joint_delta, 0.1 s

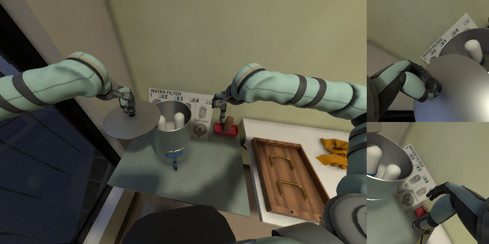R joints 71 75 -53 131 94 -100 103, 439 -206 402, 0 0 -100, 100 1 0, 63, tips 12 1 104, 17 77 105, 4 77 105. L joints 82 61 -59 118 96 -98 94, 479 128 426, -1 0 -100, -98 19 1, 27, tips 13 -20 104, 18 -60 105, 3 -60 105. Torso joints 318. Base. Camera 104 -13 728, 67 -11 -73, -16 -99 1

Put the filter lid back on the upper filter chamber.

R499501501501500501500499t500500500i500500500m500500500 L554402457429489461580485t503471489i499520493m501510496 B500500500
